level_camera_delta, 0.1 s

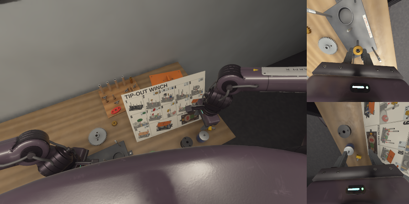R 220 596 240, 0 100 0, -23 0 97, 66. L -280 632 47, 0 100 0, -9 0 -100, 29. Base. Head -10 60. Camera 1614, 0 87 50, 100 0 0

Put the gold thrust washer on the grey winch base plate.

R500500500500500500500 L499505500500500500471 B500500500
